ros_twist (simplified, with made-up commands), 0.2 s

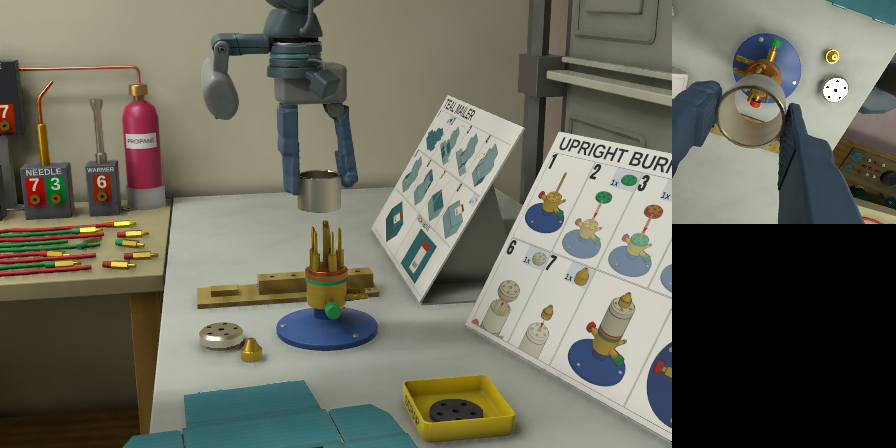R 603 -123 201, -1 0 -100, -95 31 1, 55. Base. Camera 97 -1012 427, 52 82 -26, 84 -54 -1

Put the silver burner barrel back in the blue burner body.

twist: {linear: {x: 0.014, y: -0.015, z: -0.055}, angular: {x: 0.00, y: 0.00, z: 0.00}}
gripper: {position: 0.045}
cmd_vel: {linear: {x: 0.000, y: 0.000}, angular: {z: 0.00}}
